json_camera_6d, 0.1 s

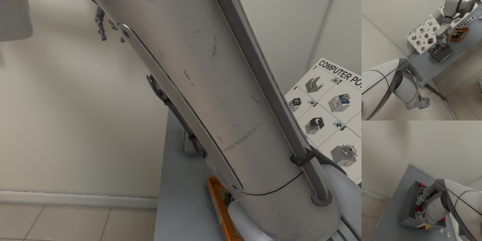R 35 -4 658, -4 85 53, 24 -51 83, 14, tips 16 33 134, 26 65 135, 6 62 133, -11 46 60. L -236 -289 793, -7 86 50, -99 -10 5, 31, tips 13 -18 134, 16 -84 136, 7 -47 80, -11 -43 71. Base. Camera 438, 7 -86 -50
{"right": {"position": [0.035, -0.004, 0.658], "rotation": [-0.969, -0.164, 0.184, 0.243, -0.508, 0.826], "gripper": 0.014, "thumb": [0.016, 0.033, 0.134], "index": [0.026, 0.065, 0.135], "middle": [0.006, 0.062, 0.133], "ring": [-0.011, 0.046, 0.060]}, "left": {"position": [-0.236, -0.289, 0.793], "rotation": [-0.094, 0.495, -0.864, -0.993, -0.103, 0.048], "gripper": 0.031, "thumb": [0.013, -0.018, 0.134], "index": [0.016, -0.084, 0.136], "middle": [0.007, -0.047, 0.080], "ring": [-0.011, -0.043, 0.071]}, "base": [0.000, 0.000, 0.000]}

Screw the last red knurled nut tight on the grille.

{"right": {"position": [0.034, -0.004, 0.658], "rotation": [-0.965, 0.072, -0.253, -0.252, -0.536, 0.806], "gripper": 0.022, "thumb": [0.015, 0.030, 0.134], "index": [0.026, 0.069, 0.135], "middle": [0.006, 0.069, 0.134], "ring": [-0.011, 0.044, 0.067]}, "left": {"position": [-0.236, -0.289, 0.794], "rotation": [-0.093, 0.496, -0.864, -0.993, -0.104, 0.048], "gripper": 0.031, "thumb": [0.013, -0.018, 0.134], "index": [0.016, -0.084, 0.136], "middle": [0.007, -0.047, 0.080], "ring": [-0.011, -0.044, 0.072]}, "base": [0.000, 0.000, 0.000]}
